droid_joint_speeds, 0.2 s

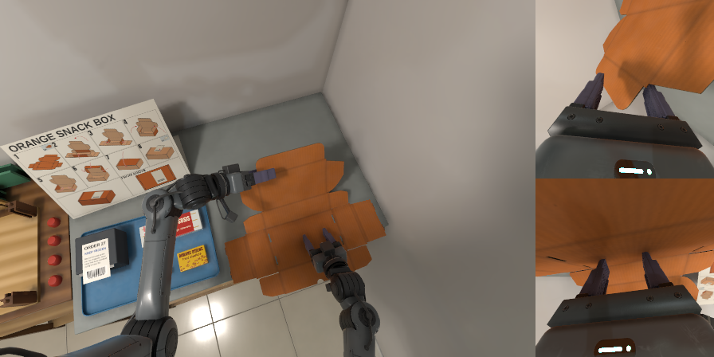R joints -25 -7 3 96 -25 -26 -17, 389 -112 21, 66 38 -65, -50 87 0, 59. L joints -2 -6 14 100 -68 -33 62, 498 86 198, 57 -70 -44, 18 62 -76, 70. Torso joints 596. Base. Head 12 68. Camera 216 12 884, 37 8 -93, 21 -98 0

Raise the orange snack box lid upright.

[0.00, 0.00, 0.00, 0.00, 0.00, 0.00, 0.00, 0.37, -0.45, -0.07, -0.29, 0.78, 0.05, -0.28, -0.33, 0.26, 0.000, 0.000, 0.000, 0.00, 0.00, 0.00]
